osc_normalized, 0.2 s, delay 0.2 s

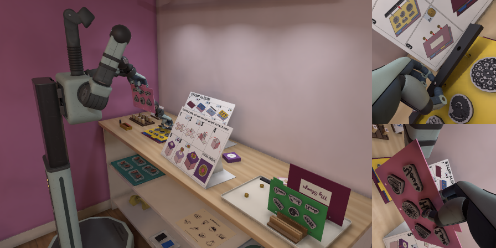R 379 -41 343, 10 -23 -97, 94 33 2, 3, tips 14 31 105, 18 47 105, 4 45 105, -10 43 101. L 611 83 30, -2 0 -100, -100 -1 2, 7, tips 14 -25 90, 15 -52 91, 5 -38 53, -9 -36 47. Base. Camera -237 -1430 690, 52 78 -34, 84 -55 0

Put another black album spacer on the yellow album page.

[0.000, 0.000, 0.000, 0.000, 0.000, 0.000, 1.00, 0.000, 0.000, 0.000, 0.000, 0.000, 0.000, 0.000, 0.000, 0.000, 0.000, 0.000, 0.000, 0.001, -0.001, 0.007, 0.013, -0.040, 0.017, 1.00, 0.000, 0.000, 0.000, 0.000, 0.000, 0.000, 0.000, 0.000, 0.000, 0.000, 0.000, 0.000, 0.000, 0.000, 0.000]
